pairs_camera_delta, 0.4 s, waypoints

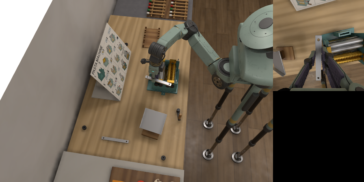R 105 -76 1461, 1 54 84, 38 -78 49, 17. Base. Camera 1387, -2 -53 -85

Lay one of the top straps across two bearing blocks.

position x=+45 y=-17 z=+40 rotation rx=+0.1 ry=-6.1 rz=-11.3 grip=-17 | base forward=+0 left=+0 turn_left=+0.0
